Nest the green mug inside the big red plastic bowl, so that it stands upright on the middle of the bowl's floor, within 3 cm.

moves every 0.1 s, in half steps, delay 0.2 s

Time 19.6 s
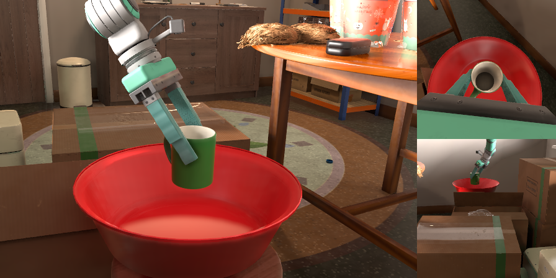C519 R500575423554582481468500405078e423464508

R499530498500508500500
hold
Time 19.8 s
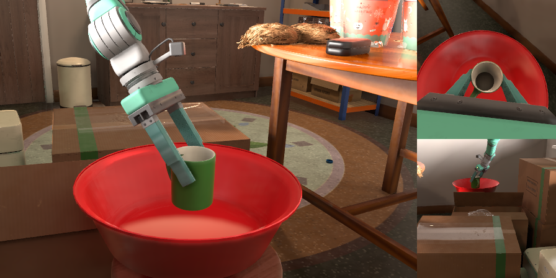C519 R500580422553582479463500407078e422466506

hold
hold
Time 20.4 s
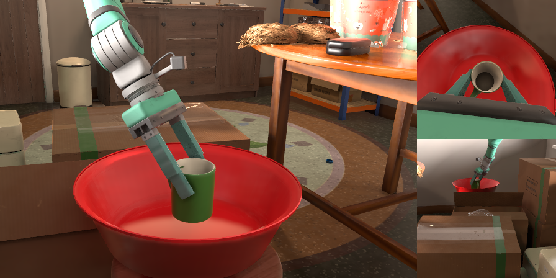C519 R500588421552582477461500408078e418471500

R499532496
R498522499
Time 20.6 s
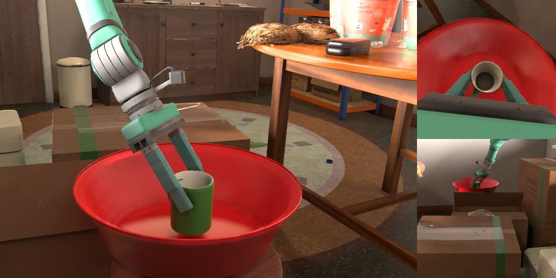C519 R500593421553582477461500408078e415474495

R500510500
hold
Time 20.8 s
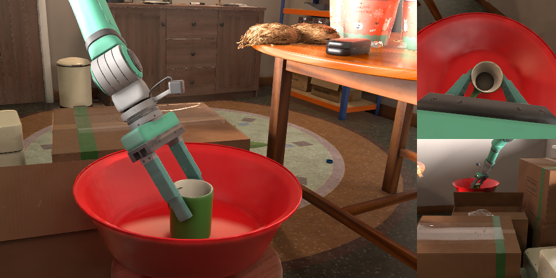C519 R500595421553582478461500408078e414475493

hold
R498508501500500500536
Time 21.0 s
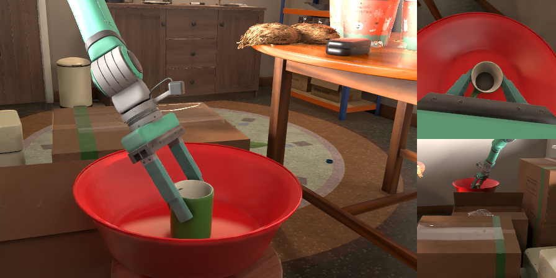C519 R500595421553582477461500408078e413475493

hold
hold
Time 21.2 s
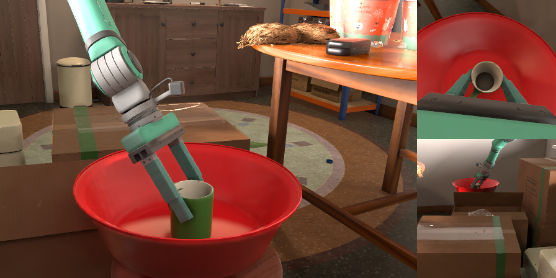C519 R500596421553582477461500408080e413475493

hold
R498496501
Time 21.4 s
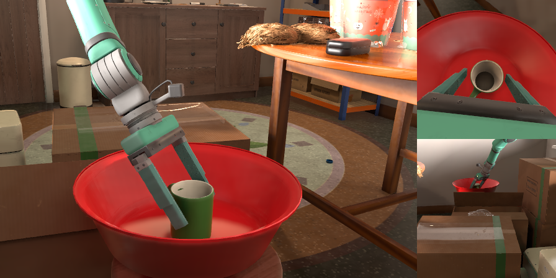C519 R500597420553582477461499408114e413476492

R489472505
R476444511e539470582
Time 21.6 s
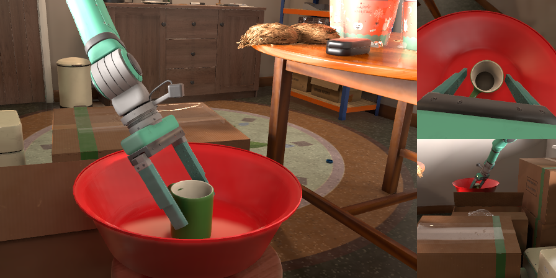C519 R500596421553582477461500408114e413476492

R469418516e545460599
R463404515e542452596
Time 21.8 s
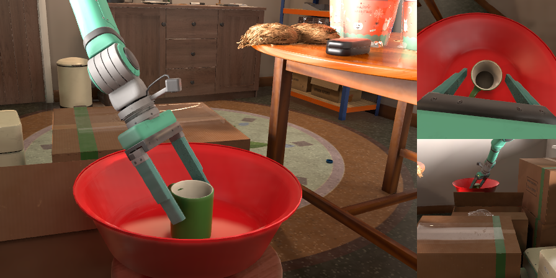C519 R498592421553582477461500408114e415474496

R467396516e538446583
R471396513e530444566
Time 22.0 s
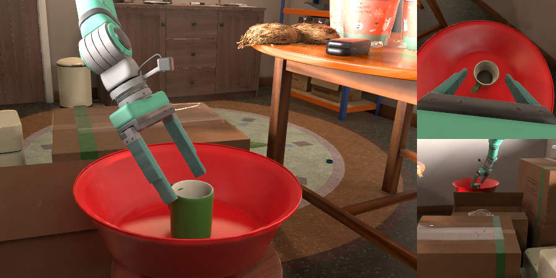C519 R494583423553581477461500408114e419470507

R478408511501500502500e525448549
R483428507e518458532
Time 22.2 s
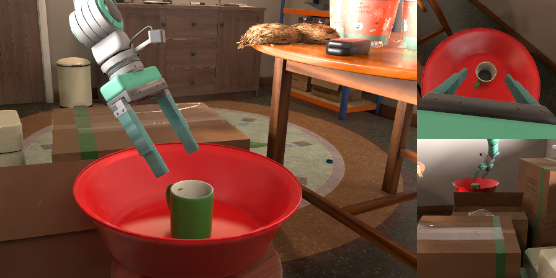C519 R490568425553581477461500408114e425461520

R492460502e509476516
R498486501
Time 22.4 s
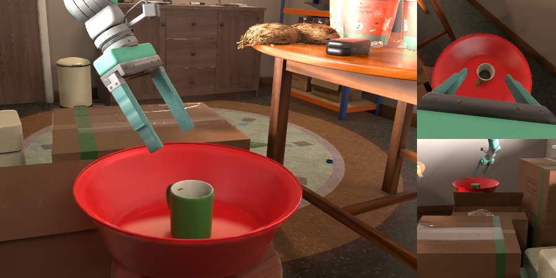C519 R489562425553582477461500408114e426459522

R500498500
hold
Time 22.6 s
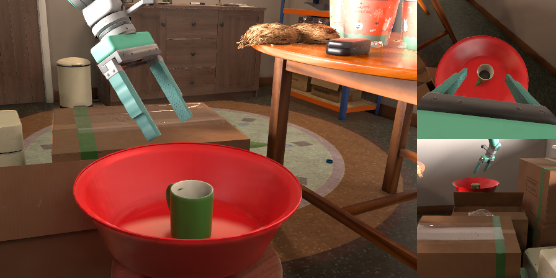C519 R488559426553582477461500408114e427456525

hold
hold
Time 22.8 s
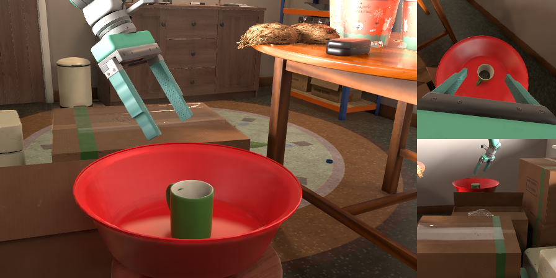C519 R488559426553582477461500408114e427456525

hold
hold
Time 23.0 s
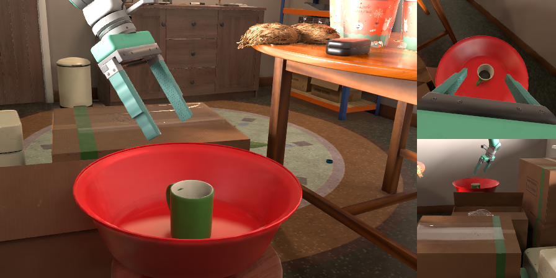C519 R488559426553582477461500408114e427456525

hold
hold
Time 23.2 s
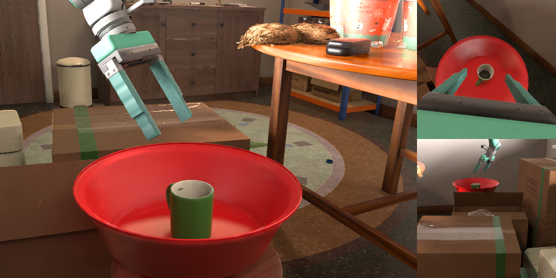C519 R488559426553582477461500408114e427456525

hold
hold
